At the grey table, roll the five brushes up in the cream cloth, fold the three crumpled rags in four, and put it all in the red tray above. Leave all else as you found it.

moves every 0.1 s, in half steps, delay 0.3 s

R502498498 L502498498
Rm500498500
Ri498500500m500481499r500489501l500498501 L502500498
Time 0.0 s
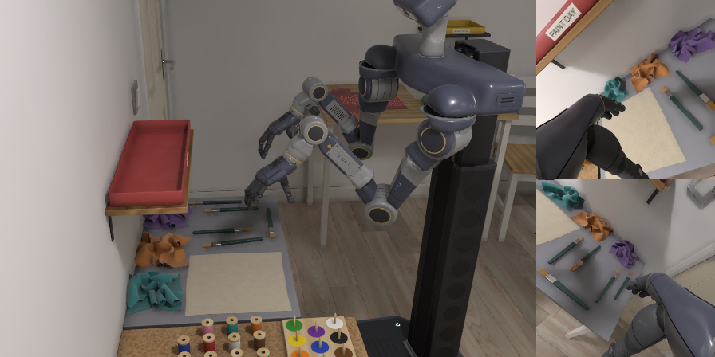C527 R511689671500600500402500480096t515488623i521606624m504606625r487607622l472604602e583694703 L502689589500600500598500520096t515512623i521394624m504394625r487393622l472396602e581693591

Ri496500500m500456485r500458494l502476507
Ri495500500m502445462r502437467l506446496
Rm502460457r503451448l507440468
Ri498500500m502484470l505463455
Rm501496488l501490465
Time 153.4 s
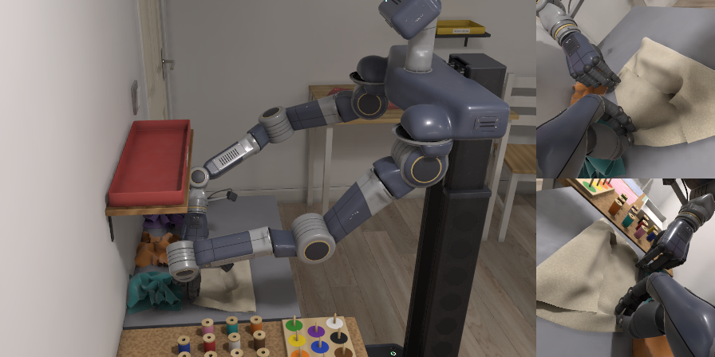C527 R452735581494600495505496400000t515540625i524552626m506550626r490540566l479539560e508657652 L451735542494600504506504400000t516454622i524443625m506449623r490457556l478458551e527678524

Rt501513495i498495498m499492496r500500498l500500498
Rt502523491i496490496m498488493r500500497l501500497
Rt503526490i496488495m498487493
Rr500500497l501501497
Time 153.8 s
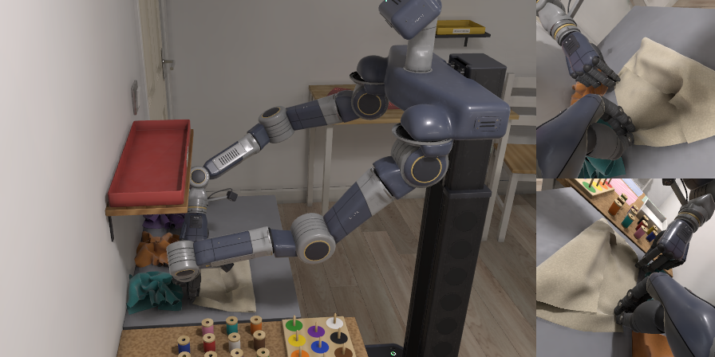C527 R452734581494600495505496400000t515541625i524550625m506549627r490540566l478539559e508657652 L451735542494600504506504400000t516454622i524443625m506449623r490457556l478458551e527678524

Rr500500497
Rl501500498
Rr500500497l500500498
Rl500500498
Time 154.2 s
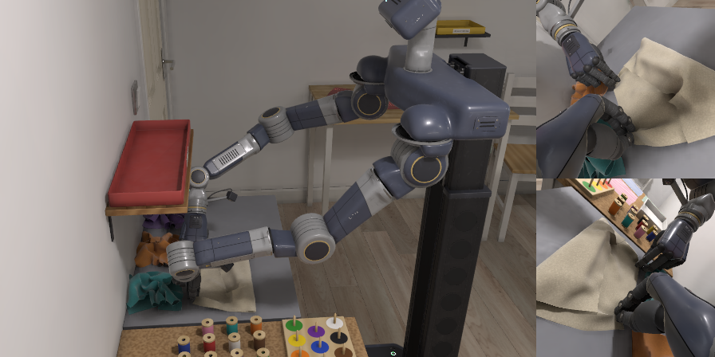C527 R452735581494600495505496400000t516544625i524549625m508547626r490540562l479539556e508657652 L451735542495600504506504400000t516454622i524443625m506449623r490457556l478458551e527678524

Rr500501497l500500498
R504502498l500501498 L504500500
R506498498500498500500r499501498 L506494500500498502500
R506492498500496502500r499501499e498492502 L508488500500498504500
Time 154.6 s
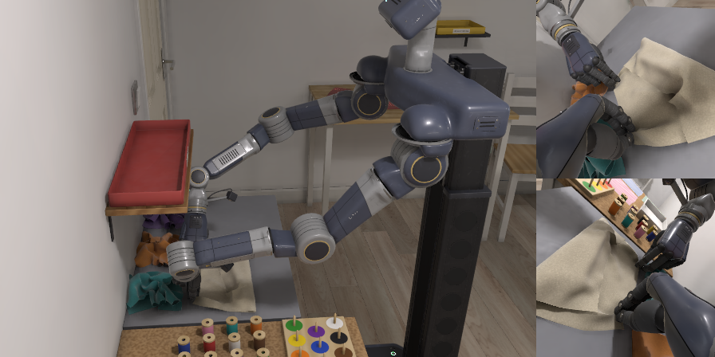C527 R452735581494600495505496400000t516544625i524549625m508547626r491541558l479540553e508657652 L451735542494600504506504400000t516454622i524443625m506449623r490457556l478458551e527679524

R506488500500496504500l500501499e498488506 L508484500500498504500
R506486500500498504500r500501499 L506486500500496504500
R506488500500498504500r500502499 L504486500
R504492500 L504490500500498502500
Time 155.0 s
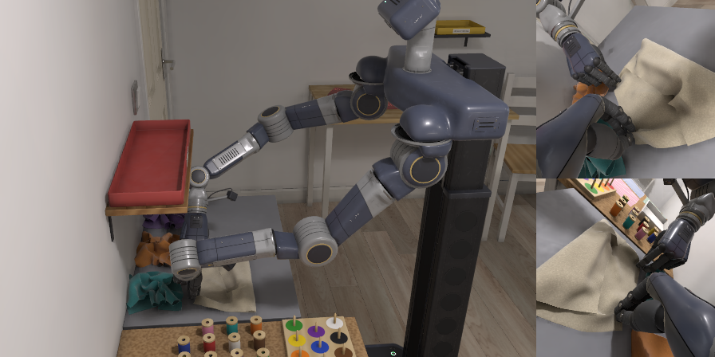C527 R452733581493600495508496400000t516544625i524550626m508547626r490542557l478541551e507655653 L452733542493600504507504400000t516454622i524443625m506449623r490457556l478458551e529682525

hold
R502498500
hold
hold
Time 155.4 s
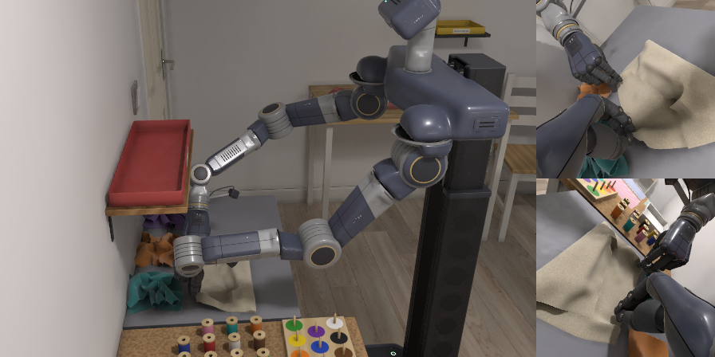C527 R453732581491600495509496400000t516544625i524550626m508547626r490543556l478541551e508655655 L452731542491600503509504400000t516454622i524443625m506449623r490457556l478458551e531683525

Rt499500500i500499500m499502500r500499501l500500501 L504498500
R500500502500500498500t499498499i500501500m498503500r500498503l500500503
R500500502500502498500t499490499i502509501m498511500r500498507l501498507
Rt500497499i501507502m499504500r500498508l500498504
R502500500t501491499i501511501m499510500l500499502
R500500500500502498500t500498499i500507500m500503499r500499503l500500502
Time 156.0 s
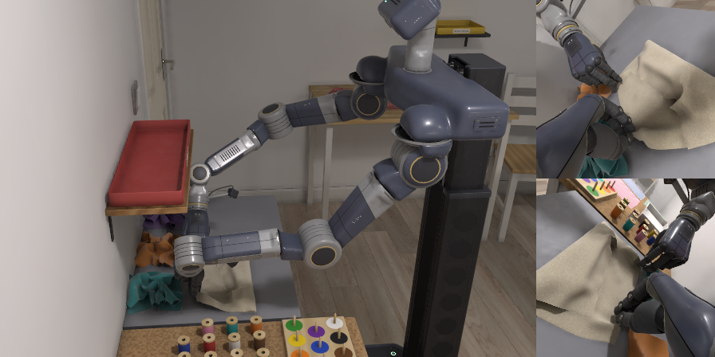C527 R453732581492600495508496400000t516542625i524550625m506550626r490542558l478541553e507655654 L453731542491600503509504400000t516454622i524443625m506449623r490457556l478458551e531683526

R500500500t500490500i499510499m500510500r500500502
R500500500t500497500i499503499m500503500
R500500500500502498500t500490500i499509499m500510500l501500501
Rt499497500i500503499m501503499
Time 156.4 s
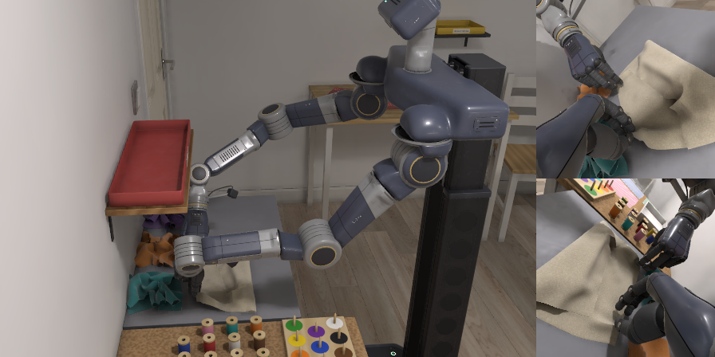C527 R452732581493600495507496400010t516534624i525559627m506559625r490540565l478540557e507655654 L453731542491600503509504400000t516454622i524443625m506449623r490457556l478458551e531683526

R502500500t499490501i500510500m501510500
R500502502t500492500i500508500m500508500l500499501
R500504502t500493500i500507500
R502506500
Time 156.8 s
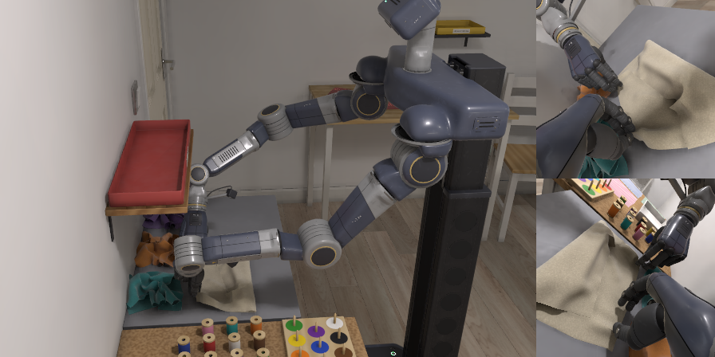C527 R452733581495600495506496400028t515525624i524568625m507569625r490540566l479540559e507655653 L453731542491600503509504400000t516454622i524443625m506449623r490457556l478458551e531683526

R504508500
R504508500
R502506500
R502504500
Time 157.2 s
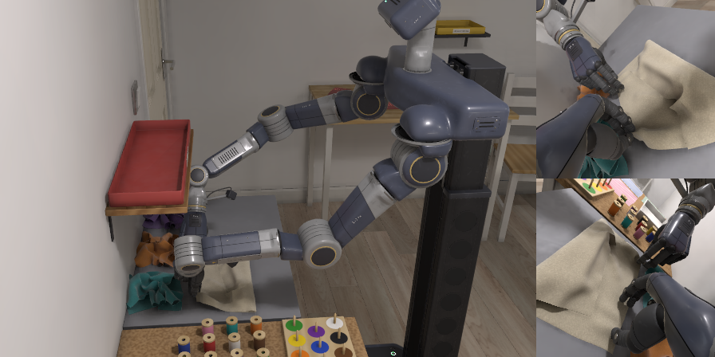C527 R452734582495600495506496400042t515519624i524575625m506575625r490540566l479539560e507656653 L453731542491600503509504400000t516454622i524443625m506449623r490457556l478458551e531683526

R502508500
R502510500
hold
R504508500500500498500
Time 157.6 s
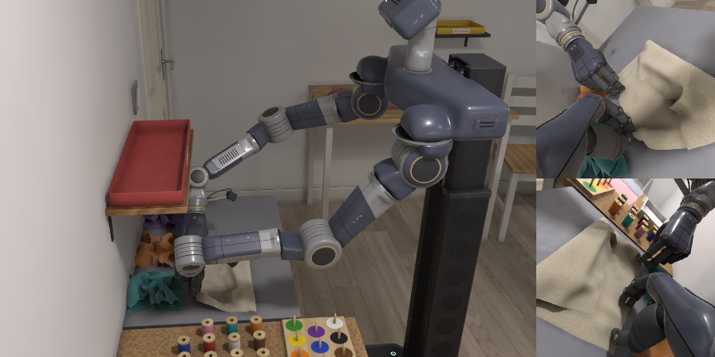C527 R452735582494600495506496400042t515518624i524575625m506575625r490540566l479539560e507657652 L453731542491600503509504400000t516454622i524443625m506449623r490457556l478458551e531683526

hold
hold
R504508500
R504508498t500505500i499497500m500498500r500500499l500501499
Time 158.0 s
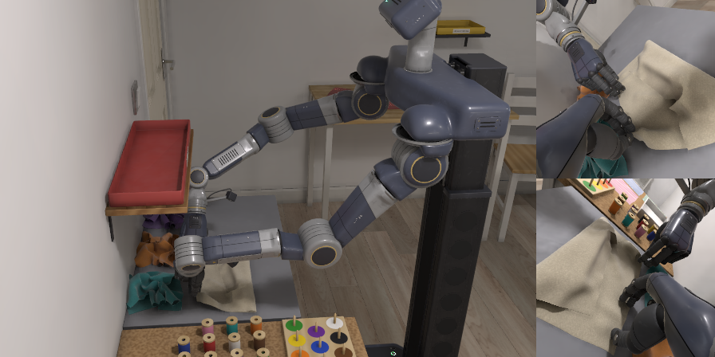C527 R452735581495600496505496400042t515518624i524575625m506575625r490540566l479539560e507657651 L453731542491600503509504400000t516454622i524443625m506449623r490457556l478458551e531683526

Rt500504500i500496500m500497500l500501500
R504508496t500506500i500498500
R504508494498500500500t501513498i500496499m500495498r500500498l501500498
Rt500505500i500496500m500495500r500500501l501500500
R504508496t501503500r500500501
R504506496t501502500i500499500m500500501
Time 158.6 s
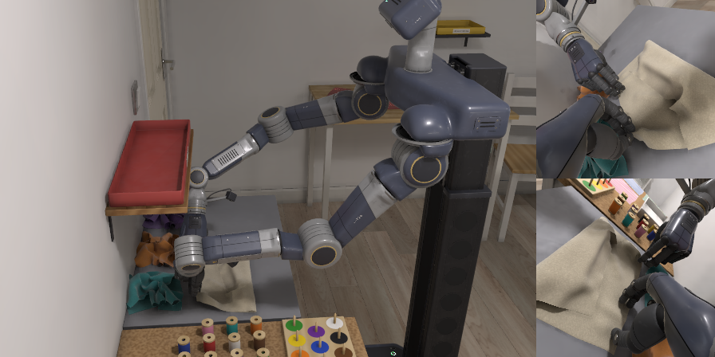C527 R452735581495600496505497400039t515518624i524572625m506573625r490540566l478539559e507656651 L453731542491600503509504400000t516454622i524443625m506449623r490457556l478458551e531683526

R506508496t501512498i499495499m500496498r500500498l500500498
R506508496t502520495i499491498m500492497r500500497
R506506494t502519495i499491498m500492497r500500497l500500497
Rt502513496i499493498m500493498r500500497
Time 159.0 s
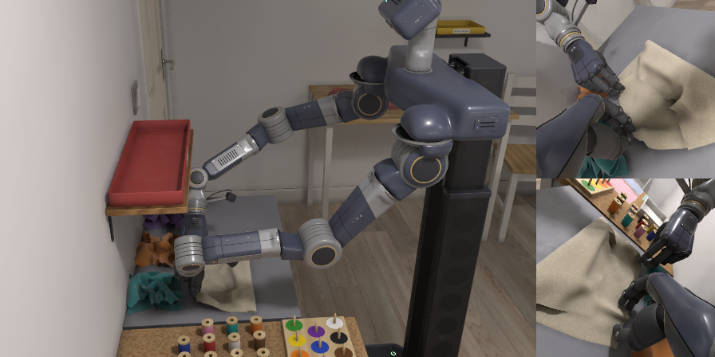C527 R452735580495600496505496400029t515524624i524568625m506568625r490540566l479539559e507657651 L453731542491600503509504400000t516454622i524443625m506449623r490457556l478458551e531683526

R502502498i500495499m500495499r500500497l501501498
R502502498t501504499i500496499r500500497l501501498
R504502498t501505499i500495499m500496499r500500497l500501498
R504502498t500506499i499495499m500496499l500500498
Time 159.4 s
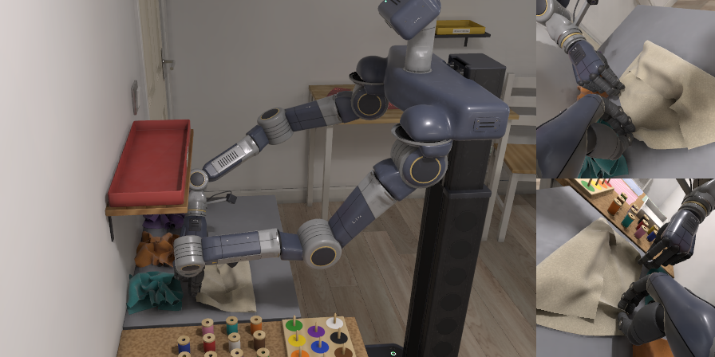C527 R452736579495600496505496400001t516543619i523559623m506560622r490540562l479540556e507657650 L453731542491600503509504400000t516454622i524443625m506449623r490457556l478458551e531683525

R504502496t500507498i499494499m500495499r500501497l500500498
Rt501508498l500501498
R504504496i499493498m499495498
R502504496t501509497i499493498m499494498r499501499l500501499
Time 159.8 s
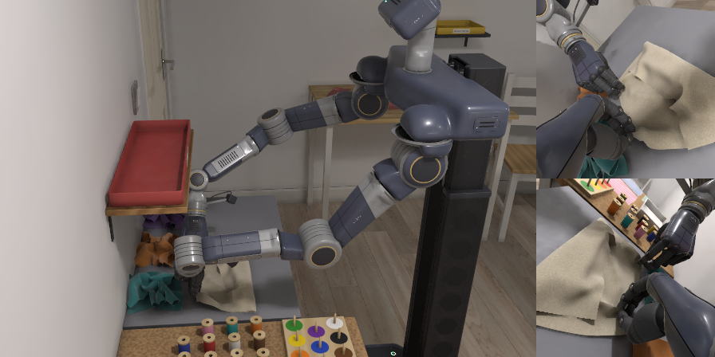C527 R452736579495600495505495400000t516544620i523558623m506557622r490540559l479540553e507657650 L453731542491600503509504400000t516454622i524443625m506449623r490457556l478458551e531683526

R504504496i499492498
R504504496t501510496r499501499
Rm500494498r500502499
Rt501511496i499492497
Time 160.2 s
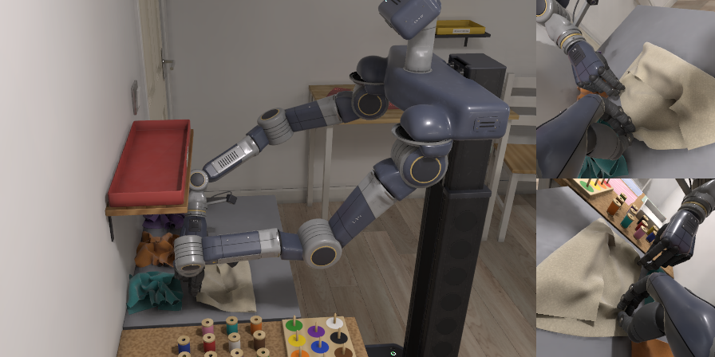C527 R452735578495600495505495400000t516544621i523557624m506556623r490541557l478542552e507657649 L453731542491600503509504400000t516454622i524443625m506449623r490457556l478458551e531683526

hold
Rt501512495
Rm500494497
Ri499492497
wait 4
R508494502500498504500 L506492502500500502500
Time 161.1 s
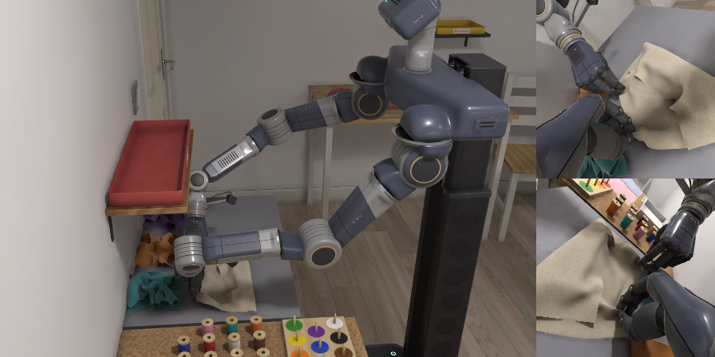C527 R452735577495600495505495400000t516543621i523556624m506555623r490543556l478542551e507657649 L453731542491600503509504400000t516454622i524443625m506449623r490457556l478458551e531683526

R514482502500496510500e502484526 L510486502500500506500
R514474502500496512500i498492497 L514482502500500508500
R514470502500498512500 L516482502498498510500
R516474502498498512500 L518482502498498510500
R518478504498500512500 L520480500500500512500
